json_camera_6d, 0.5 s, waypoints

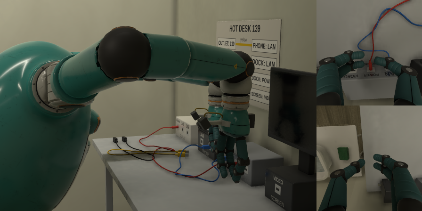R 165 150 1024, -1 99 17, -30 -16 94, 19, tips 0 -18 145, 12 17 147, -12 17 147. L 180 144 1445, -2 99 17, -15 -17 97, 20, tips 0 19 129, 12 -18 131, -12 -18 130. Base. Camera 471, 0 -99 -17
{"right": {"position": [0.165, 0.150, 1.024], "rotation": [-0.955, 0.037, -0.296, -0.298, -0.164, 0.941], "gripper": 0.019, "thumb": [0.000, -0.018, 0.145], "index": [0.012, 0.017, 0.147], "middle": [-0.012, 0.017, 0.147]}, "left": {"position": [0.180, 0.144, 1.445], "rotation": [-0.989, 0.006, -0.149, -0.148, -0.168, 0.975], "gripper": 0.020, "thumb": [0.000, 0.019, 0.129], "index": [0.012, -0.018, 0.131], "middle": [-0.012, -0.018, 0.130]}, "base": [0.000, 0.000, 0.000]}

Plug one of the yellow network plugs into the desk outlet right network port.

{"right": {"position": [0.165, 0.150, 1.024], "rotation": [-0.955, 0.037, -0.295, -0.297, -0.163, 0.941], "gripper": 0.019, "thumb": [0.000, -0.019, 0.146], "index": [0.012, 0.018, 0.147], "middle": [-0.012, 0.017, 0.147]}, "left": {"position": [0.090, 0.120, 1.414], "rotation": [-0.910, -0.062, 0.410, 0.414, -0.146, 0.898], "gripper": 0.020, "thumb": [0.000, 0.019, 0.130], "index": [0.012, -0.018, 0.130], "middle": [-0.012, -0.018, 0.130]}, "base": [0.000, 0.000, 0.000]}
